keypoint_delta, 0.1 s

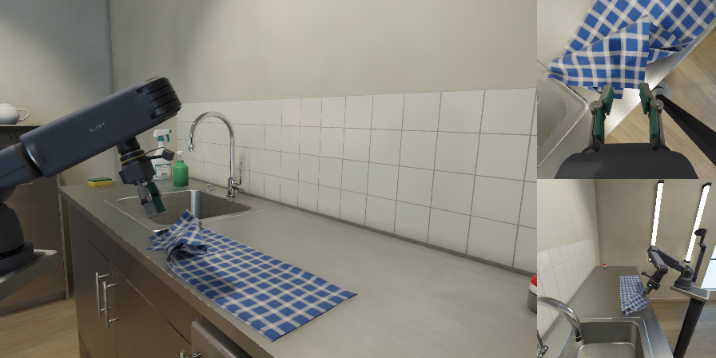R -290 240 918, 38 92 -2, -11 2 -99, 43. Camera 1247, 0 17 99, 100 -2 0

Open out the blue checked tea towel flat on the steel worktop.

R492501470499499504511497504
